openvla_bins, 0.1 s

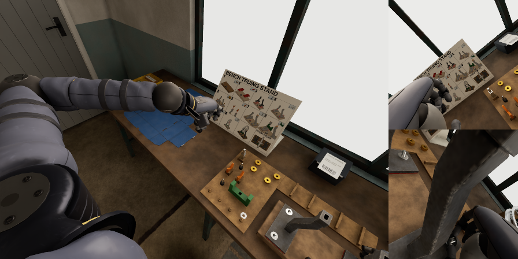R 512 419 515, 0 70 71, 28 -69 67, 10, tips 17 29 108, 18 62 109, 6 45 65, -10 43 57, -21 42 52. L 53 -17 591, 16 59 79, -74 60 -30, 21, tips 17 -22 106, 17 -72 108, 6 -43 74, -10 -40 66, -21 -39 60. Base. Head 34 45. Camera 708, 0 -70 -71

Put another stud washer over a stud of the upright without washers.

128 128 128 128 128 128 0 128 128 128 128 128 128 128 128 128 128 128 128 128 128 128 128 128 128 128 128 128 54 128 128 128 128 128 128 128 128 128 128 128 128 128 128 128 128 128 128 128 128
